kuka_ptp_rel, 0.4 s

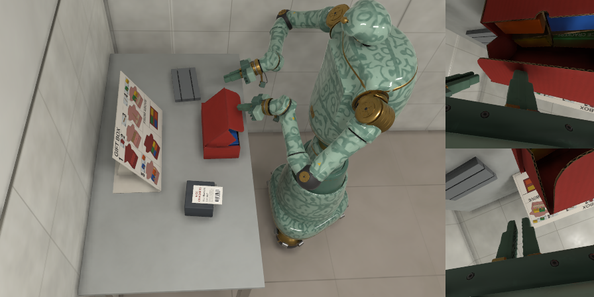R joints 47 47 -72 128 18 -88 114, 499 -165 1049, 91 7 -41, 0 99 17, 9. L joints 42 24 -69 122 26 -83 76, 451 -18 1031, 74 -43 -52, 50 86 -1, 0. Torso joints 412. Base. Camera 671 1080 2352, -8 -56 -83, -100 7 5

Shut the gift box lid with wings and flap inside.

R: PTP_REL {A1 10.92, A2 -0.97, A3 2.91, A4 -8.06, A5 26.94, A6 8.75, A7 -14.24}
R: GRIP(9.6)
L: PTP_REL {A1 -0.03, A2 0.06, A3 -0.03, A4 -0.05, A5 -0.09, A6 0.16, A7 -0.01}
